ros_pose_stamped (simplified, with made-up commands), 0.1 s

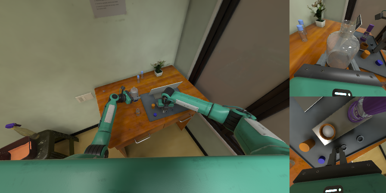R 569 -164 30, 0 0 -100, -7 -100 0, 11. L 699 54 70, 49 -79 -37, -85 -53 0, 59. Base. Head -1 52. Camera 131 -2 776, 62 -1 -79, -2 -100 0
right_pose: {position: {x: 0.5686, y: -0.1639, z: 0.0301}, orientation: {x: 0.999, y: -0.036, z: -0.002, w: 0.001}}
right_gripper: {position: 0.0111}
left_pose: {position: {x: 0.6992, y: 0.0540, z: 0.0702}, orientation: {x: 0.723, y: -0.402, z: 0.491, w: 0.272}}
left_gripper: {position: 0.0593}
base: {forward: 0.0000, left: 0.0000, turn_left: 0.000}
head: {pan: -0.019, tilt: 0.903}

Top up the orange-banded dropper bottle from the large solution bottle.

right_gripper: {position: 0.0082}
left_pose: {position: {x: 0.6991, y: 0.0536, z: 0.0610}, orientation: {x: 0.723, y: -0.403, z: 0.491, w: 0.272}}
left_gripper: {position: 0.0535}
base: {forward: 0.0001, left: 0.0000, turn_left: 0.000}
